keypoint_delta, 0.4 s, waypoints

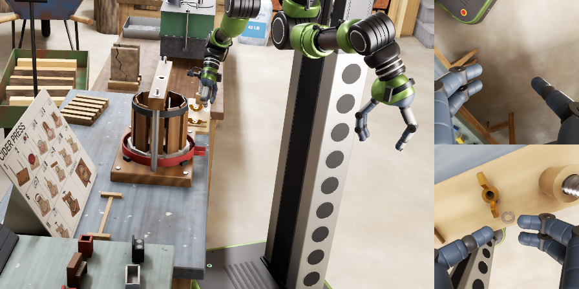R 34 866 2076, 0 100 1, 27 -1 96, 27, tips 0 -24 130, 12 21 131, -12 21 131. L 414 544 1189, 0 100 0, 84 0 -54, 63, tips 0 41 145, 12 -39 146, -12 -39 146. Base. Camera 905, 4 44 90, 100 -8 0

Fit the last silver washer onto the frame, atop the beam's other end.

R499508504506500507498501489t500505499i500496500m500497499 L500500500504500497496500502t500500500i500500500m500500500 B500500500
